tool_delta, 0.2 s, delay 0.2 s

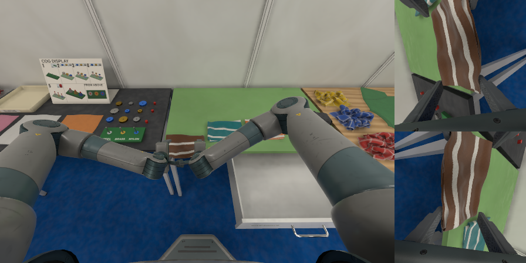R 10 636 443, -1 67 74, -1 -74 67, 80. L -148 635 441, 0 67 75, 1 75 -67, 80. Base. Head 0 48. Camera 1472, 0 75 67, 100 0 0

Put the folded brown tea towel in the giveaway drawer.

R501493493 L500506493 B500500500
